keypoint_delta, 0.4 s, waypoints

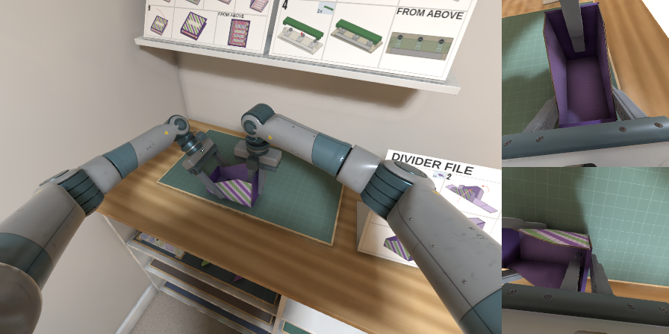R 19 586 516, 0 100 0, 91 0 -41, 19. L -81 620 561, 62 74 -27, -41 0 -91, 88. Base. Head 10 43. Camera 648, 0 69 73, 100 0 0

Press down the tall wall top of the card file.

R499424500507500496498499500 L500500500502500504499500496 B500500500
